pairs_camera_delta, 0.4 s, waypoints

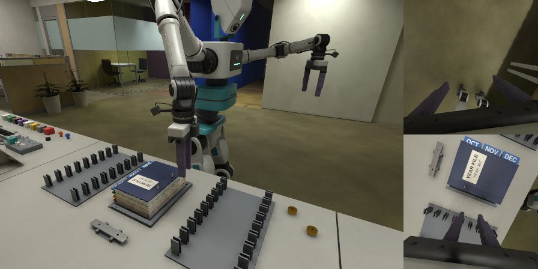R -56 113 686, -1 93 37, 27 -36 90, 40. L 603 -238 1167, -1 93 38, 6 38 -92, 128. Base. Camera 512, 1 -93 -38

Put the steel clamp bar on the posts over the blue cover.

R: position x=+0 y=+0 z=+0 rotation rx=+0.0 ry=+0.0 rz=+0.1 | L: position x=-1 y=+0 z=+0 rotation rx=-0.3 ry=+0.5 rz=+0.1 | base forward=+91 left=-7 turn_left=-8.9
